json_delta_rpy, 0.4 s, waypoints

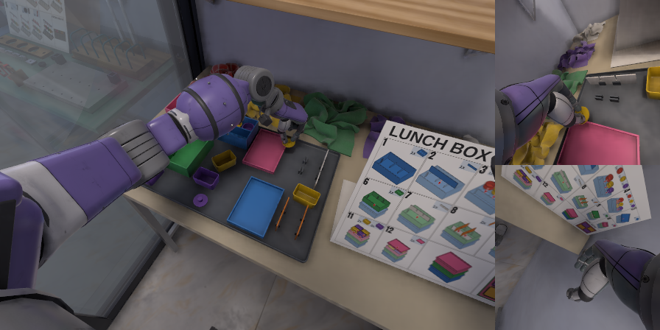R 261 -273 281, -79 -25 -55, 60 -48 -64, 46, tips 15 16 124, 21 78 125, 4 78 125, -12 79 122. L 604 105 64, 1 -1 -100, -64 77 -2, 1, tips 15 -35 125, 16 -58 126, 6 -44 67, -10 -41 59. Base. Head 24 54. Camera 136 29 566, 54 24 -81, 41 -91 0

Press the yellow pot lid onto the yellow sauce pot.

{"right": {"position": {"x": 0.0, "y": 0.1, "z": -0.2}, "thumb": {"thumb_x": -0.1, "thumb_y": 0.3, "thumb_z": 0.5}, "index": {"index_x": 0.0, "index_y": 0.2, "index_z": 0.0}, "middle": {"middle_x": 0.0, "middle_y": -0.1, "middle_z": 0.0}, "ring": {"ring_x": 0.0, "ring_y": 0.1, "ring_z": -0.1}}, "left": {"position": {"x": 6.1, "y": 92.9, "z": 22.1}, "rotation": {"roll": 0.0, "pitch": -0.1, "yaw": 3.4}, "grip": 0.00, "thumb": {"thumb_x": 0.9, "thumb_y": -7.0, "thumb_z": -2.0}, "index": {"index_x": 0.7, "index_y": 5.0, "index_z": -1.6}, "middle": {"middle_x": 0.0, "middle_y": 0.0, "middle_z": 1.0}, "ring": {"ring_x": 0.0, "ring_y": 0.1, "ring_z": 0.9}}, "base": {"forward": -0.1, "left": 0.3, "turn_left": 0.0}, "head": {"pan": 0.0, "tilt": -0.1}}
